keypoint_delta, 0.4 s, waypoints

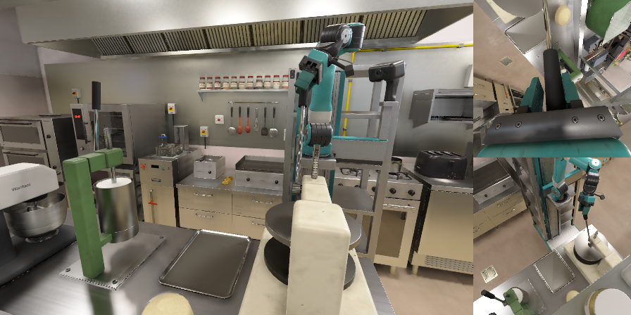R 204 -40 744, -54 82 -19, -33 -42 -84, 35. Camera 592, 0 24 97, 100 0 0

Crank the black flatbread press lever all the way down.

R531545538466477509457466531
